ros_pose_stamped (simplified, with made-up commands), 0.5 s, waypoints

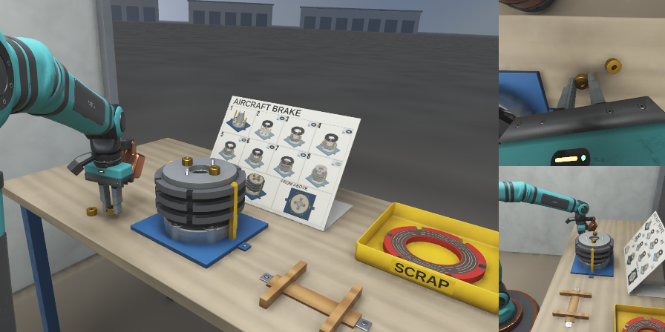R 637 171 29, 0 0 -100, 18 98 0, 23. Camera -147 -336 482, 92 18 -35, 21 -98 4
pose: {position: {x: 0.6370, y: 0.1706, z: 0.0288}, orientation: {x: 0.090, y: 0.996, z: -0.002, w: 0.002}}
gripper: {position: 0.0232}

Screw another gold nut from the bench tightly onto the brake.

pose: {position: {x: 0.6433, y: 0.1410, z: 0.1360}, orientation: {x: -0.338, y: 0.941, z: -0.002, w: -0.002}}
gripper: {position: 0.0000}
